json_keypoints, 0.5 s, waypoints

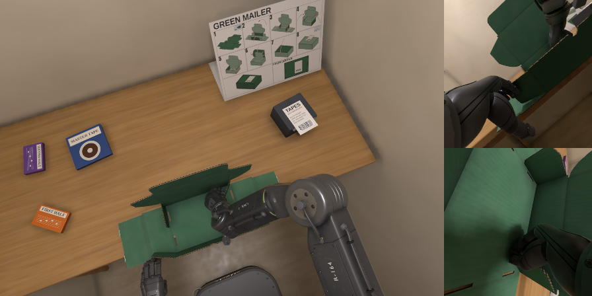R 505 -81 815, 21 -53 -82, 65 70 -28, 0, tips 12 31 105, 17 42 103, 3 42 104, -11 40 101, -23 42 92. L 360 175 838, 48 -9 -87, -87 8 -49, 66, tips 12 1 104, 18 -79 105, 3 -78 105, -11 -79 102, -23 -80 90. Base. Camera 354 -27 1788, 32 -11 -94, -35 -94 0
{"right": {"points": [479.9, -17.3, 913.5, 498.6, -87.6, 817.5, 511.6, -73.6, 811.8], "thumb": [12.4, 30.7, 104.8], "index": [16.6, 41.6, 102.6], "middle": [3.4, 42.4, 104.3], "ring": [-10.6, 39.7, 101.1], "little": [-23.3, 42.3, 91.5]}, "left": {"points": [303.0, 186.0, 942.9, 322.9, 178.8, 817.1, 398.0, 172.1, 859.0], "thumb": [12.4, 0.5, 104.4], "index": [17.6, -78.7, 105.3], "middle": [3.3, -77.9, 105.2], "ring": [-10.7, -78.9, 101.9], "little": [-23.1, -79.7, 89.9]}, "base": [0.0, 0.0, 0.000]}

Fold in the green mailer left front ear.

{"right": {"points": [479.8, -18.6, 906.6, 498.0, -89.2, 810.7, 511.0, -75.1, 804.9], "thumb": [14.1, 46.5, 99.3], "index": [17.4, 40.2, 102.9], "middle": [3.9, 41.9, 103.4], "ring": [-10.0, 38.8, 100.9], "little": [-23.4, 42.3, 91.5]}, "left": {"points": [360.7, 138.5, 961.2, 364.2, 114.0, 836.5, 442.5, 125.7, 864.7], "thumb": [12.4, -1.8, 104.4], "index": [17.5, -76.9, 105.5], "middle": [3.2, -76.7, 105.2], "ring": [-10.7, -76.9, 102.1], "little": [-23.1, -79.3, 90.1]}, "base": [0.1, 0.1, 0.000]}
